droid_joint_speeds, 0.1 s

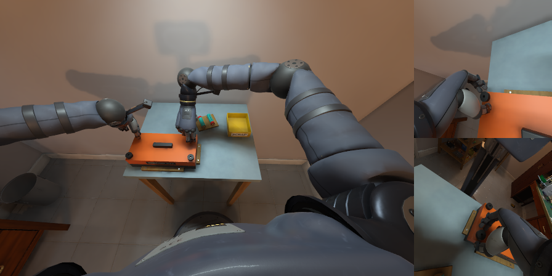R joints 89 18 -102 76 124 -86 -106, 477 -44 86, 7 -3 -100, -94 34 -8, 34, tips 16 22 124, 24 71 125, 6 71 126, -10 40 61, -21 40 55. L joints 99 43 -115 111 55 -70 96, 545 190 86, -8 -2 -100, -95 -30 8, 34, tips 14 -22 124, 24 -71 126, 6 -72 126, -10 -41 60, -22 -40 55. Torso joints 703. Base. Head -14 55. Camera 120 -17 563, 56 -14 -82, -24 -97 0

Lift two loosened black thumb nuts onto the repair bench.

[0.15, 0.58, -0.19, 0.75, -0.01, 1.31, 1.71, 0.65, 0.000, 0.000, 0.000, 0.000, 0.000, 0.000, 0.000, 0.000, 0.000, 0.001, 0.000, 0.012, 0.000, 0.000, 0.000, 0.38, 0.29, -0.49, -0.11, 0.57, 1.45, -2.24, 0.65, 0.000, 0.000, 0.000, 0.000, 0.000, 0.000, 0.000, 0.000, 0.000, 0.000, -0.003, 0.019, 0.000, 0.000, 0.000, -0.001, 0.000, 0.000, 0.00, 0.00, 0.00]
